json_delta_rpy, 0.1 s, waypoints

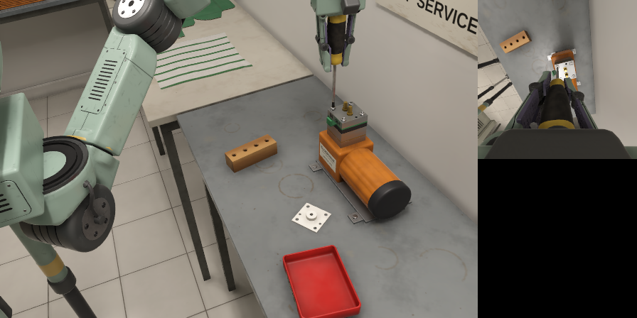R 757 91 274, 0 0 -100, 97 -25 0, 24. Base. Camera 375 -552 665, 19 74 -64, 93 -34 -11

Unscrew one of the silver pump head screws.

{"arm": {"position": {"x": 0.1, "y": 0.0, "z": -2.1}, "rotation": {"roll": 0.0, "pitch": 0.0, "yaw": 29.0}, "grip": 0.00}, "base": {"forward": 0.3, "left": 0.3, "turn_left": 0.0}}
